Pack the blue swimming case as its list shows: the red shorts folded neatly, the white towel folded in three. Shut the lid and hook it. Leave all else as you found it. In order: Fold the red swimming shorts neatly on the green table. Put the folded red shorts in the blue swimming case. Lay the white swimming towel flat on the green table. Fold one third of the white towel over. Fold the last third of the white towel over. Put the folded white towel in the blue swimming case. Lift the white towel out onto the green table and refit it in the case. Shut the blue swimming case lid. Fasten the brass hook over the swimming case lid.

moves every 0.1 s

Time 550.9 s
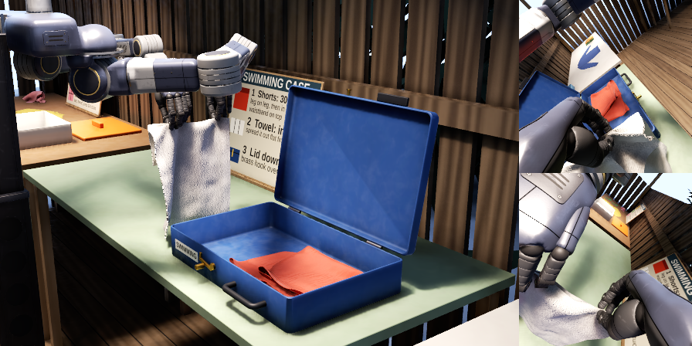C516 R470594716497600508453491588000t516543622i520558625m503557624r487553621l472555610e477550614 L439595694505600493440508579003t516457622i520439626m504440625r488446622l472444609e382554785

hold
hold
R494502507 L494502507
R489505514499500500500 L489505514
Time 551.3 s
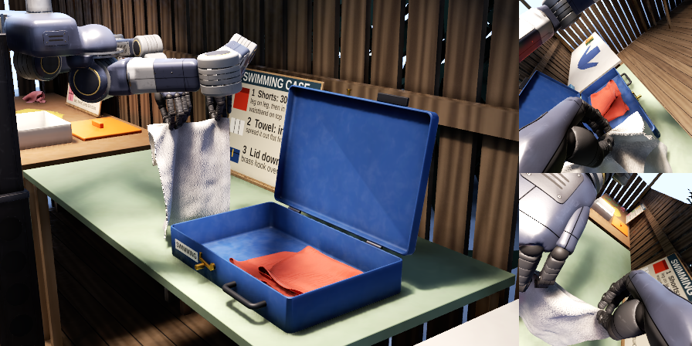C516 R469595717496600508453491588000t516543622i520558625m503557624r487553621l472555610e477550615 L438596695505600493440508580003t516457622i520439626m504440625r488446622l472444609e380554786

R485508519 L486508519
R484509521499501499500 L484509521
R483510523499501499500 L483510522e471508512
R483511523498500499500 L483511523
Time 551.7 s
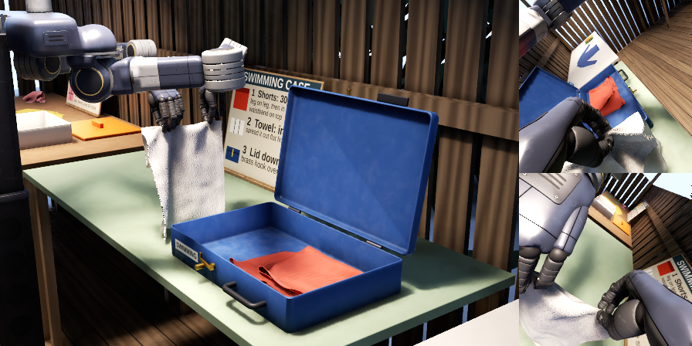C516 R463599726497600506454493588000t516543622i520558625m503557624r487553621l472555610e479549624 L432600704505600493440509579003t516457622i520439626m504440625r488446622l472444609e369558791

R482512524498500499500 L482513524
R481514526499501499500 L481514525
R480516527499501499500 L480515526e459515506
R479516527498501499500 L479517527e457514503
